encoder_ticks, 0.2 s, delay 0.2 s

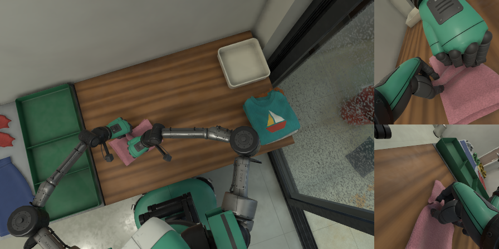R joints 100 35 -110 103 110 -38 -55, 440 17 21, 15 5 -99, -27 96 0, 1, tips 15 36 123, 16 58 124, 6 45 62, -10 43 56, -22 42 51. L joints 91 41 -98 91 104 -43 -35, 531 52 21, 0 -1 -100, -26 96 -1, 2, tips 17 -33 125, 19 -55 127, 6 -44 71, -10 -40 63, -21 -39 57. Torso joints 203. Base. Camera 301 -155 1164, 16 -5 -99, -32 -95 0
3181,2447,802,3221,3298,1615,1426,1,15,36,123,16,58,124,6,45,62,-10,43,56,-22,42,51,3084,2511,933,3079,3232,1560,1654,2,17,-33,125,19,-55,127,6,-44,71,-10,-40,63,-21,-39,57,203,0,0,2048

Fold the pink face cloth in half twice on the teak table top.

3185,2448,805,3224,3300,1611,1429,0,17,48,119,18,47,120,6,45,63,-10,42,56,-21,41,51,3085,2512,933,3081,3232,1557,1655,0,16,-50,119,19,-37,120,6,-44,66,-10,-40,59,-21,-39,54,203,0,0,2048
